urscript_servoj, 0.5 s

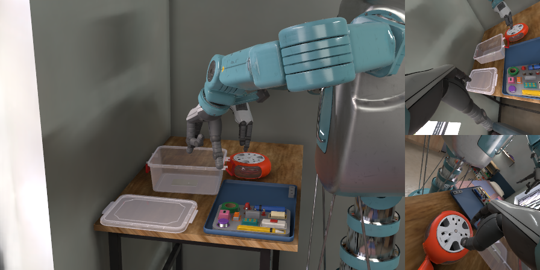R joints 23 47 -24 102 87 -91 -81, 361 -263 93, -1 1 -100, -31 95 1, 25, tips 15 19 124, 15 75 125, 6 43 74. L joints 113 72 -122 134 68 -40 25, 394 213 221, 0 0 -100, -71 71 0, 71, tips 15 12 123, 15 -104 124, 6 -44 74. Torso joints 322. Base. Camera 192 1244 598, 19 -94 -30, -98 -20 1
servoj([0.4030, 0.8285, -0.4129, 1.7738, 1.5226, -1.5900, -1.4105]) # right
rq_move(188) # right
set_thumb([0.015, 0.019, 0.124]) # right
set_index([0.015, 0.075, 0.125]) # right
set_middle([0.006, 0.043, 0.074]) # right
servoj([1.9793, 1.2527, -2.1244, 2.3310, 1.1865, -0.7001, 0.4332]) # left
rq_move(65) # left
set_thumb([0.015, 0.012, 0.123]) # left
set_index([0.015, -0.104, 0.124]) # left
set_middle([0.006, -0.044, 0.074]) # left
set_torso([0.322])
set_base([0.000, 0.000, 0.0000])

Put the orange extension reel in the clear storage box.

servoj([0.4145, 0.8214, -0.4251, 1.7541, 1.5305, -1.6083, -1.4567]) # right
rq_move(187) # right
set_thumb([0.015, 0.018, 0.124]) # right
set_index([0.015, 0.074, 0.125]) # right
set_middle([0.006, 0.043, 0.075]) # right
servoj([1.9795, 1.2527, -2.1244, 2.3307, 1.1875, -0.7000, 0.4326]) # left
rq_move(64) # left
set_index([0.015, -0.107, 0.124]) # left
